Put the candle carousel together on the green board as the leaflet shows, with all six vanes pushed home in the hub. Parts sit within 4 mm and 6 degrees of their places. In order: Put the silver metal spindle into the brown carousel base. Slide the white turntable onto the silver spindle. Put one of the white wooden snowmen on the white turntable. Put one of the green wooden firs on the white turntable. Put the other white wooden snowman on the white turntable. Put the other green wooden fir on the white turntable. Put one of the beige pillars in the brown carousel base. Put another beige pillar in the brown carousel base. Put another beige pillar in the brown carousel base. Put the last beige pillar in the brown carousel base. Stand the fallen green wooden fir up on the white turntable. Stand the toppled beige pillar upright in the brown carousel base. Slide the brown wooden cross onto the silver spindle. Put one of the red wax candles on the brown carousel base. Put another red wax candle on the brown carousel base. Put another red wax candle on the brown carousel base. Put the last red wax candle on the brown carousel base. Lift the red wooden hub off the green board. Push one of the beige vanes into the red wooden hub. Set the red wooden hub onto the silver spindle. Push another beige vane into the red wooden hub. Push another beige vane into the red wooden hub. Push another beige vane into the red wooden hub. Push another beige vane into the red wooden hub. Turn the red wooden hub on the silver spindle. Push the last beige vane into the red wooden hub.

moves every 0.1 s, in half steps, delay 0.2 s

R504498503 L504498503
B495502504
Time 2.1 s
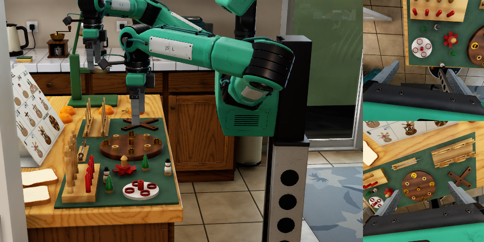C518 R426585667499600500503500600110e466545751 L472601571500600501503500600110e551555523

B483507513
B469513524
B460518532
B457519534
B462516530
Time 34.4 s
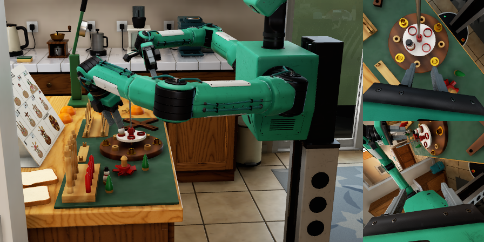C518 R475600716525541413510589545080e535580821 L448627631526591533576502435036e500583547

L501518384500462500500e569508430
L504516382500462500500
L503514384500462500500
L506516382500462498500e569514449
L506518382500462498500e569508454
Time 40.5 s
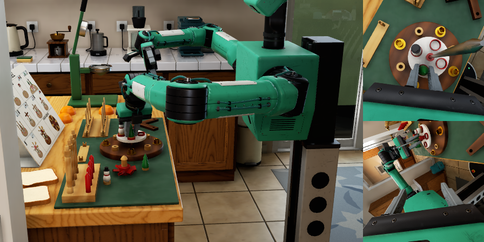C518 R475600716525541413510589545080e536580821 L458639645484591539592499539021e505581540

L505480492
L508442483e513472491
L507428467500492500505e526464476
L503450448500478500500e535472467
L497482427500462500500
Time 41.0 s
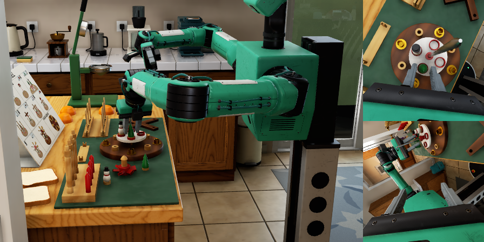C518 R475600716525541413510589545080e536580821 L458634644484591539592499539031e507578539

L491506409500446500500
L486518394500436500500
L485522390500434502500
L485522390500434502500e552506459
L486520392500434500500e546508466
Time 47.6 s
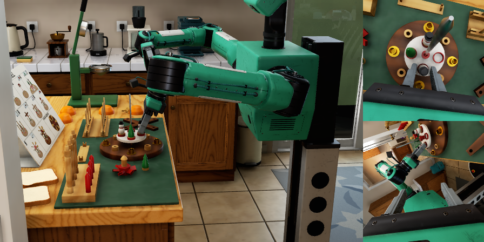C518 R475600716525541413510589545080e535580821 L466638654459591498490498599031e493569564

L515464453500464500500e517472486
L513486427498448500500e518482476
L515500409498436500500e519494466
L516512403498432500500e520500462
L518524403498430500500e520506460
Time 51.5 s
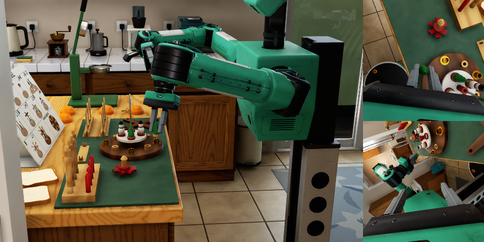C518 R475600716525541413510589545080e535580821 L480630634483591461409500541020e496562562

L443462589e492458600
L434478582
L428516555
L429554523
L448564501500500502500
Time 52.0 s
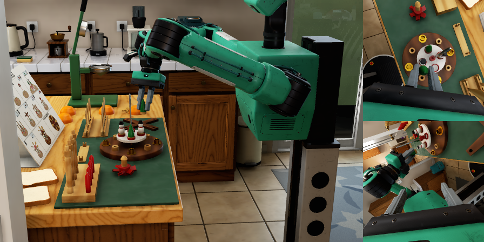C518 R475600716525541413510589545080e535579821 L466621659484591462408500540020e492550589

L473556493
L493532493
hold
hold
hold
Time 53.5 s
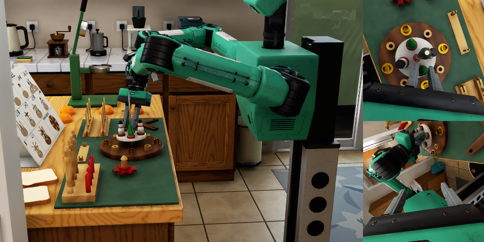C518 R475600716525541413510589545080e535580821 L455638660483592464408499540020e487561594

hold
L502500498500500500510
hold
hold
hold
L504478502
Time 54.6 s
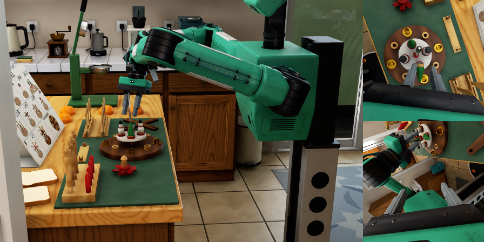C518 R475600716525541413510589545080e535580821 L454626664483592465408498539030e489557595

L427482427521484494500e502514438
L437484401523482494500e508516418
L452488395520482496500
L460488392520484496500
L465488390519486496500
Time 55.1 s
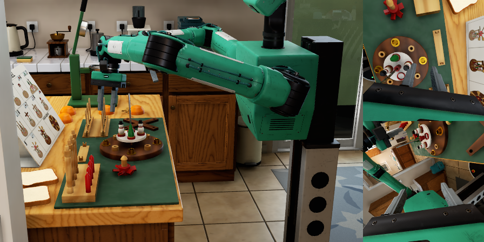C518 R475600716525542413510589545080e535579821 L436619647493598480403498524033e490559583

L465488386515486495500e523518428
L469488382513488495500e527512434
L475488383510490497500e526516438
L481486382508492499500e528514442
L486486380506494499500e527510448
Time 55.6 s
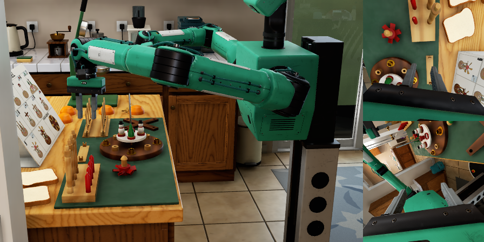C518 R475600716525541413510589545080e536580821 L426616617498600495401499512033e496564560

L488486392506496499500e524508458
L492490419
L495494445502498500500
L500496476
hold
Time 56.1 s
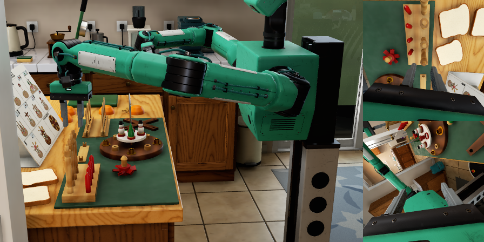C518 R475600716525542413510589545080e536580821 L422613590500600501400500507033e504566547

L502498500498500500500
L502498500
hold
hold
hold
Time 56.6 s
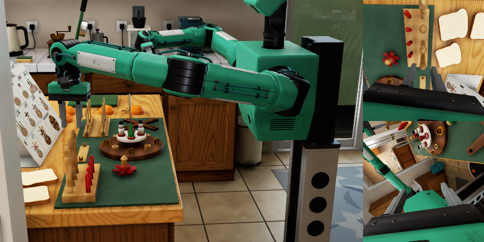C518 R475600716525541413510589545080e536580821 L421613588500600500400500507033e504566546

L504498500
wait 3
L504520502502500500500
L505540507
L504548504
L502542500
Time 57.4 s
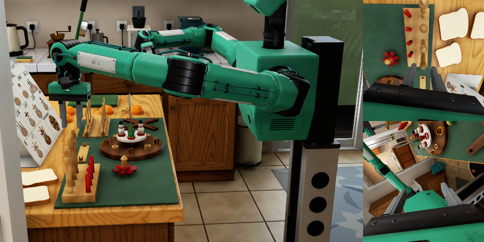C518 R475600716525541413510589545080e536580821 L422615589500600501400500507033e504567545

L502532498
L504518498502500500475
L504508498
hold
hold
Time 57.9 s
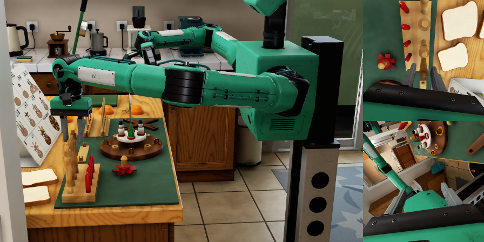C518 R475600716525541413510589545080e536580821 L422625590500600501400500507026e504572544

L502496498
L502476498e497482510
L504456504e499474512
L511456531
L520470562
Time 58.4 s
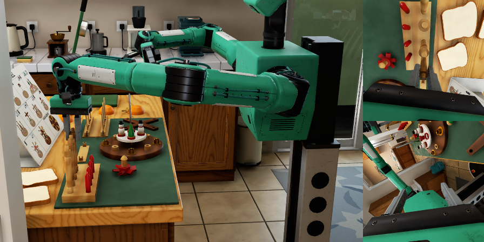C518 R475600716525542413510589545080e536580821 L422622590500600502400500507018e504571544

L527482593
L529486609
L533488616e473482552
L533486616e472480558
L531486616e472484564
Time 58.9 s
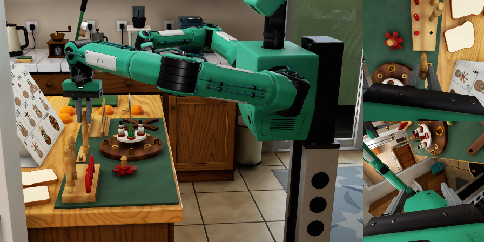C518 R475600716525541413510589545080e536580821 L428616612500600501400500507018e501567551

L531488618
L531486616
L533486614
L533490612e478486578
L532494606
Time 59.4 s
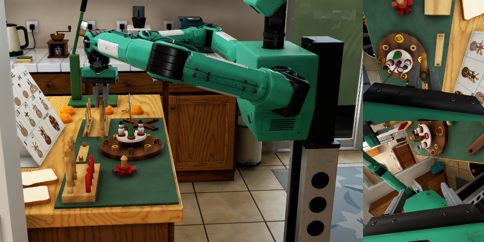C518 R475600716525541413510589545080e536580821 L436613644500600501400500507018e493562568

L523508575
L514522540
L507518513
hold
hold
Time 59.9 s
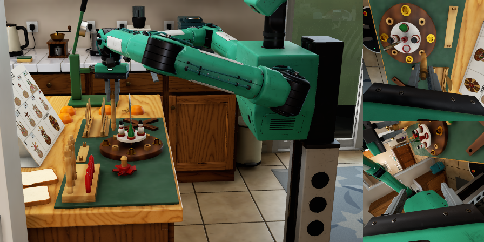C518 R475600716525541413510589545080e535579821 L441615665500600501400500507018e489561584

hold
hold
L504502498
L508506499
L508508499
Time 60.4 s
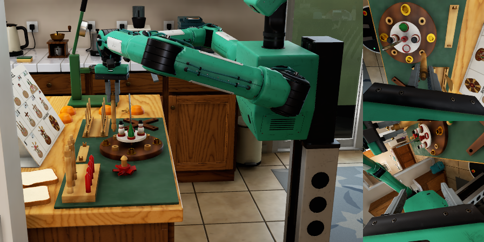C518 R475600716525541413510589545080e536580821 L441615665500600501400500507018e489561584

L508508499
L508508499
L506510499
L504510498
L504510496
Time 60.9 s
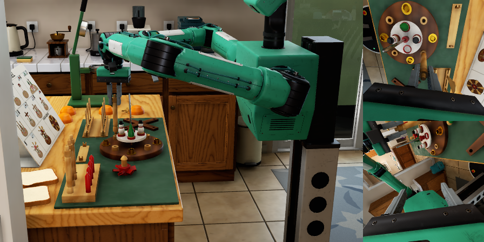C518 R475600716525541413510589545080e535579821 L443618665500600501400500507018e489562584

L504508496
L502508498
L502508498
L502508498
L502504498
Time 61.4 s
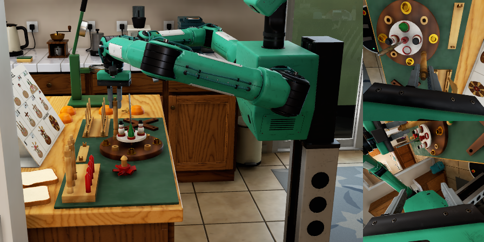C518 R475600716525541413510589545080e535579821 L443621665500600501400500507018e488564583

hold
hold
L504500498500500500513
hold
hold
L502498498
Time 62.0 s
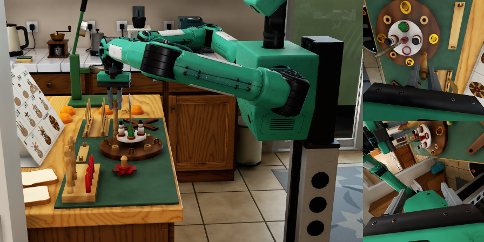C518 R475600716525541413510589545080e535579821 L443622665500600501400500507029e488564583

L502488498
L502450498e505476509
L501418492e512462505
L496430463500502500503e514472483
L487462428500504500500e516488455
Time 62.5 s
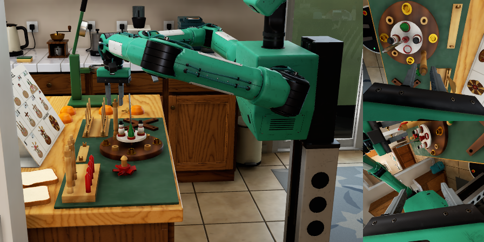C518 R475600716525541413510589545080e536579821 L443616665500600501400500507031e489562584

L478490393500506500500
L474502373500508500500
L473506367500508500500
L472506371500508500500e527516428
L472506371498508500500
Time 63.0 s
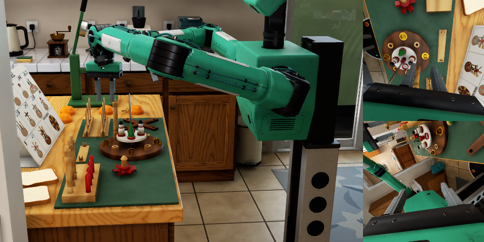C518 R475600716525542413510589545080e535579821 L437609641500600502401500512034e494559569

L472504371498506502500
L471506369500506502500
L473506369500508500500e527518450
L473506367498508500500e524512460
L476504375498508500500e519514468
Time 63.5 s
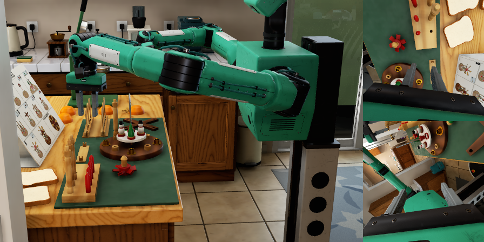C518 R475600716525541412510589545080e536580821 L429611605499600502402499519034e502565550

L482504400500506500500e512514477
L487502428e507506489
L494500463e500504498
hold
L502498500
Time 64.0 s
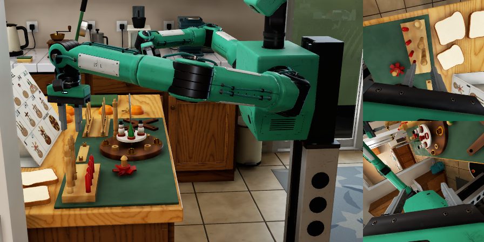C518 R475600716525542413510589545080e536580821 L423613578500600502403499524034e508567541

hold
L502504498
L502522498500502500500
L502542498
L502548500
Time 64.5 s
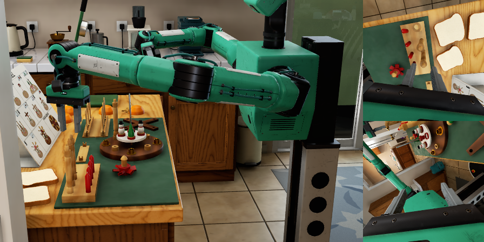C518 R475600716525541413510589545080e536580821 L423614578499600501403499524034e508568540

L504546500
L504532498
L504518498500500502474
hold
hold
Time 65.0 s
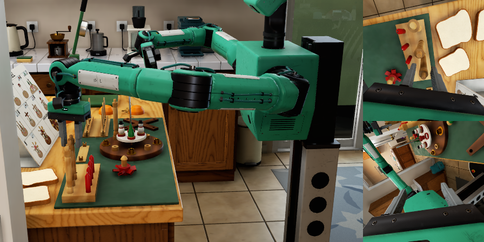C518 R475600716525542413510589545080e536580821 L423625578500600501403499525032e508573539

hold
L502494498
L502474498
L504450504e495474514
L508434521500502500500
L514430542
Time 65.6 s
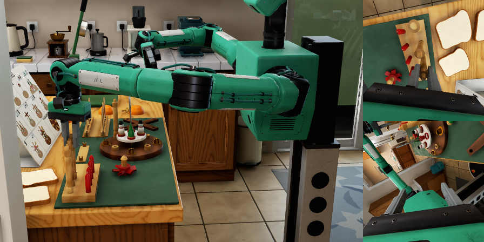C518 R475600716525542413510589545080e536580821 L423623578499600501403499525017e508573539

L532434565500504500500
L551442579500506500500
L570460583500506500500e508470505
L582478584500506498500
L588490583502506498500
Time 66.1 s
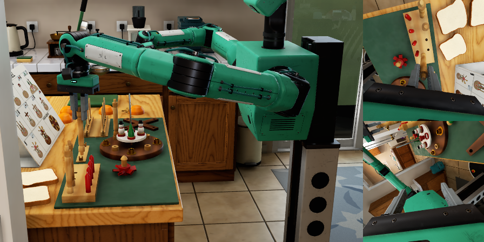C518 R475600716525541413510589545080e536580821 L429606592499600501404499528018e508564542

L588496583502506498500
L590496583502506500500e499484510
L590496585502506500500e496480516
L590496583500504498500e490484521
L588498587500504498500e483482530
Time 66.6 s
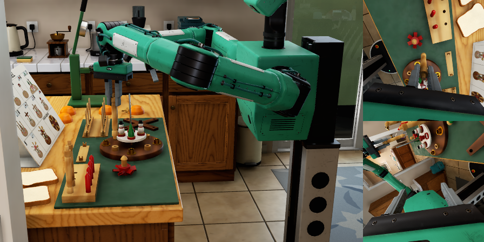C518 R475600716525541413510589545080e536580821 L452603615499600500406499534018e510559542

L575502594502506498500e475480546
L560508602502506498500
L533518610502506500500
L505526611
L483530607502504500500
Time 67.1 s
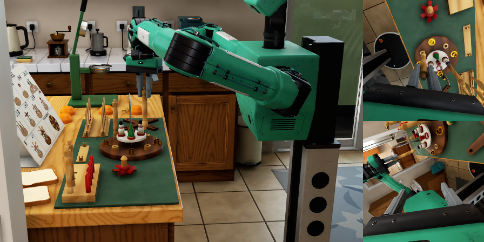C518 R475600716525542413510589545080e535580821 L473604640500600500408500538018e505553553

L475534596e457510594
L480538562
L491536531
L497522508
L500506498500502500500
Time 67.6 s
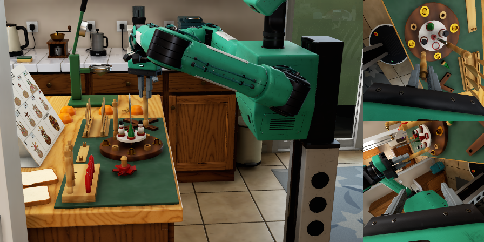C518 R475600716525541413510589545080e535579821 L469613667500600500409500541018e493555576

hold
L504498498500500500500
hold
L502498498
hold
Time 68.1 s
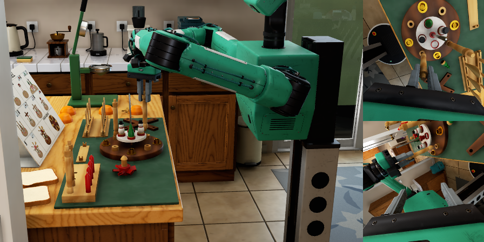C518 R475600716525541413510589545080e535579821 L469616668500600501409500541018e492556577

L504504498
L506508499
L508508499
L508508499
L508508499
L506508499
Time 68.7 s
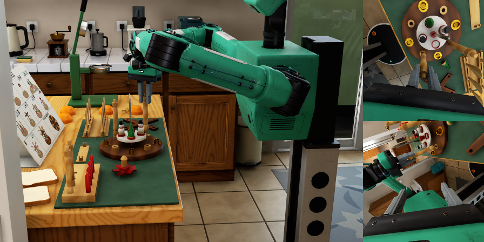C518 R475600716525541413510589545080e535579821 L470617668500600501409500541018e492557577

L504508498
L502510498
L502510496
L504510498
L504510498
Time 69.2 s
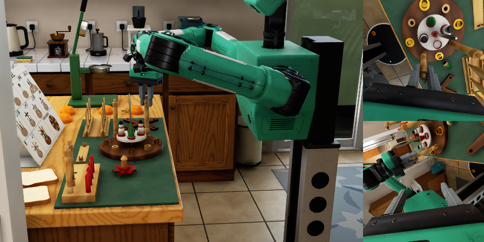C518 R475600716525541413510589545080e535579821 L470620668500600500409500541018e491558577

L504508498
L502504498
L502502498
hold
hold
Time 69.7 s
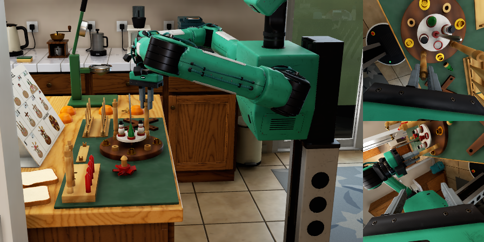C518 R475600716525541413510589545080e535579821 L470622668500600501409500541018e491559577

L502498498
hold
hold
hold
L502498498500500500513
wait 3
L502494498
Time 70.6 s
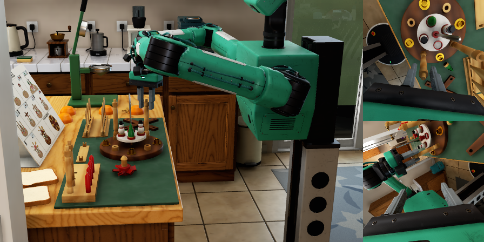C518 R475600716525541413510589545080e535579821 L470622668500600500409500541031e491559578

L502460496
L503422494500500502500
L496412478500500502503
L487422452
L472438421500496500500e528482444
L458452395500492500500e531492433
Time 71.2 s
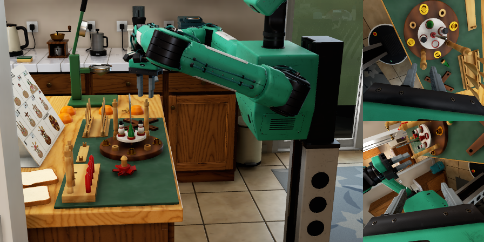C518 R475600716525541413510589545080e535579821 L470609666499600500409499541032e494554576

L451466381500486500500e533504425
L450478379500482500500e531512429
L447488380500482500500e528514438
L447494380500480500500e528516442
L446500378500480500500e527518448
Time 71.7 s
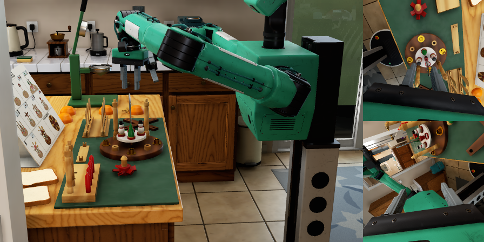C518 R475600716525542413510589545080e535579821 L458597639499600501405499532034e502553557

L446508378500484500500
L447518380500486500500
L449524382498488500500
L449532384498490502500
L449538388500492502500e508526479
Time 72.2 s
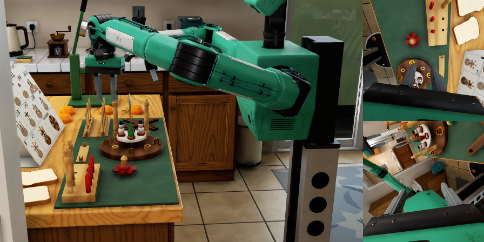C518 R475600716525541413510589545080e536579821 L443599607500600502401499517034e510558543

L449542388500494500500e506524484
L452542391498494500500
L461534410
L472524435498496502500
L485512464
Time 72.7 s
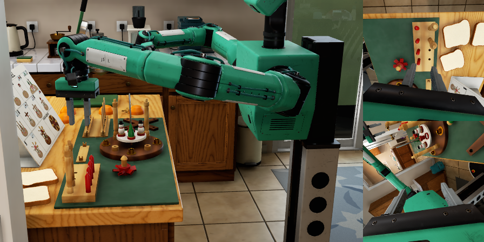C518 R475600716525542413510589545080e536579821 L428609576500600502400500509034e512566536

hold
hold
hold
hold
hold
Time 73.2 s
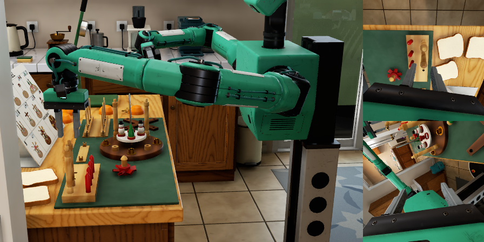C518 R475600716525542413510589545080e536579821 L424613567499600501400499507034e512569536

L500498500
hold
hold
hold
L502520500502500500500
L502542500
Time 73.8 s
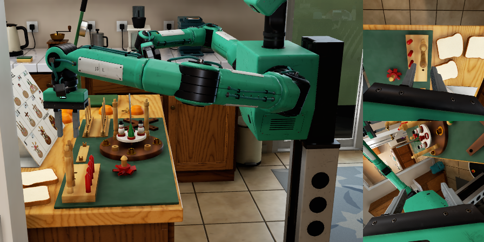C518 R475600716525542413510589545080e536579821 L424613567499600501400499507034e512569536

L502550498
L504544498e498516498
L504532500e496508502
L504518500500500500475
hold
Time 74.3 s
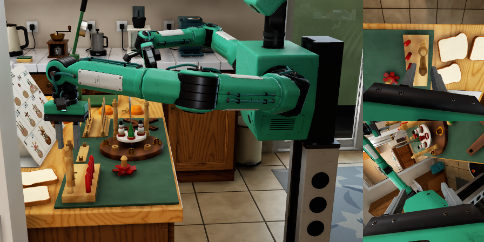C518 R475600716525542413510589545080e536579821 L424623567499600502400499507034e512573535

L502502498
hold
L502496498
L502478498
L504454504
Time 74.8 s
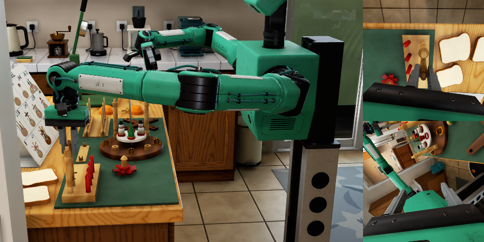C518 R475600716525541413510589545080e536579821 L424625567500600502400499507018e512573535

L509444527
L515446556
L520450582e485472527
L522452601e483470532
L527460611502500500500e478474536
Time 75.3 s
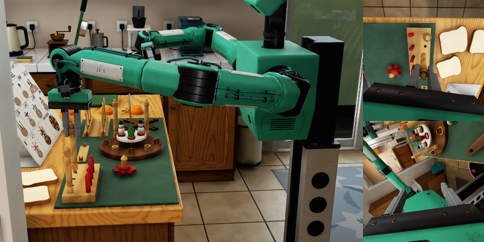C518 R475600716525542413510589545080e536579821 L426614576499600501400499507018e511569537

L531474614e476480538
L535492612e474488538
L541506613e474494538
L545514611e474494540
L544516609
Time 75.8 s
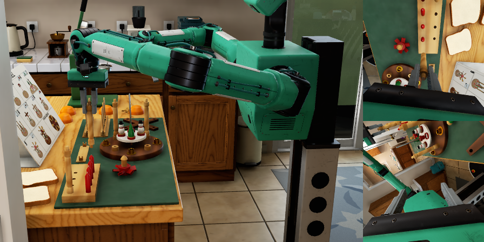C518 R475600716525541413510589545080e536579821 L433607606499600502400499507018e506562545

L544514607
L542516601
L529524569
L519532536e486508521
L509522511500500500500
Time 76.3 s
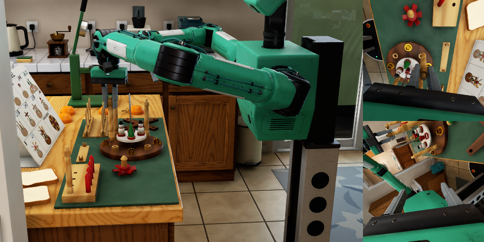C518 R475600716525541413510589545080e536579821 L445612635500600501400500507018e499561557

hold
hold
hold
hold
hold
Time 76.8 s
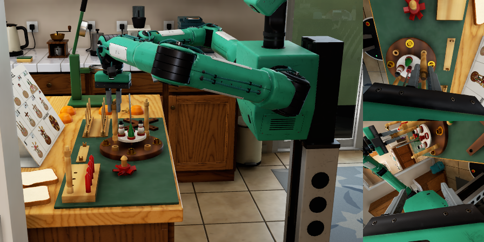C518 R475600716525542413510589545080e536579821 L446616638500600501400500507018e497562560

L500498496
L503498494
hold
hold
hold
L502502498
